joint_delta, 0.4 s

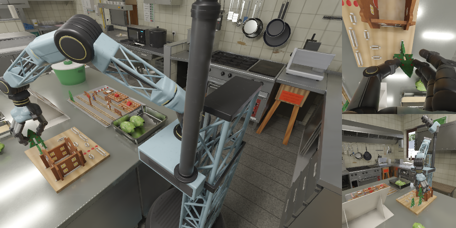R joints -49 47 -23 79 23 56 -71, 704 468 178, 0 5 -100, -3 100 5, 30, tips 0 -8 175, 30 60 178, 0 45 178, -30 60 178. Torso joints 568. Base. Camera -263 559 794, 51 -64 -57, -77 -64 3

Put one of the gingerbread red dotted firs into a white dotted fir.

R503502505505503489496485t500504498i500500500m500491499r500500500 B500500500
